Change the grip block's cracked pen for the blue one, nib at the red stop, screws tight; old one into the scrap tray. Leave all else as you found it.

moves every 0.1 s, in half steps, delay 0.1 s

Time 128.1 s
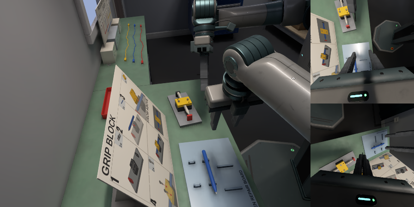C540 R531612396496589454465456417003e557587502 L538615354502597525599495510066e577564264

R458508568551544484500 L496510463463488504500
R460510568551544488500e490420454 L499504480
R463516563544540491500e494430463 L501500492492498501500
R469524552533534495500e498446475 L504498499
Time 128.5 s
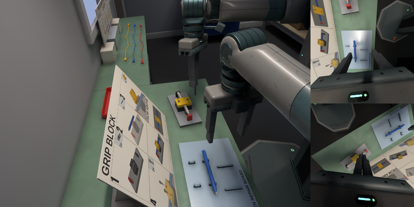C540 R523614408499599484440486421003e554573494 L537618346499600501598500518082e571560268

R473536540519526497500e501466492
R479544531510520500500e503486505
R486538524504514501500
R494522513
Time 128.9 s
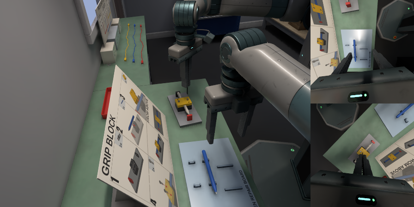C540 R518620416500600500426500432003e554565492 L538618346500600500598500519082e570560268

hold
R502500500
hold
hold
hold
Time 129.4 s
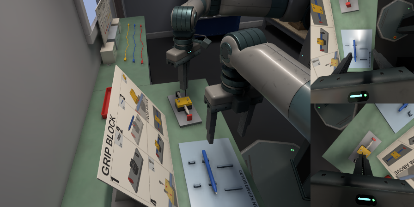C540 R517623417500600500424500435003e555566493 L538618346500600500598500519082e570560268

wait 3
R504500503
R506502503
R506506503
R508508501
R508508501
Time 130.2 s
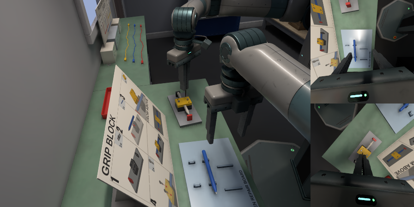C540 R517624417500600500424500434003e555567493 L538618346500600500598500519082e570560268

R508508501
R508508503
R508508503
R506506503
